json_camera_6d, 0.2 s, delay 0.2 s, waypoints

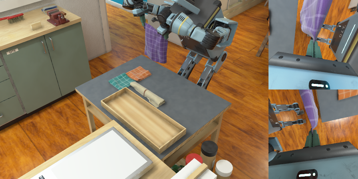R 71 -475 1910, 26 85 47, -76 48 -45, 2. L 218 -356 1784, 16 47 87, 70 -68 24, 3. Base. Camera 1890, -6 -79 -62
{"right": {"position": [0.071, -0.475, 1.910], "rotation": [0.602, 0.240, -0.761, -0.756, 0.477, -0.448], "gripper": 0.002}, "left": {"position": [0.218, -0.356, 1.784], "rotation": [-0.699, -0.568, 0.434, 0.697, -0.676, 0.238], "gripper": 0.003}, "base": [0.000, 0.000, 0.000]}

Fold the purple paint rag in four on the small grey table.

{"right": {"position": [0.068, -0.455, 1.922], "rotation": [0.599, 0.242, -0.763, -0.754, 0.491, -0.436], "gripper": 0.004}, "left": {"position": [0.215, -0.336, 1.797], "rotation": [-0.696, -0.573, 0.434, 0.704, -0.664, 0.254], "gripper": 0.005}, "base": [0.001, 0.000, 0.000]}
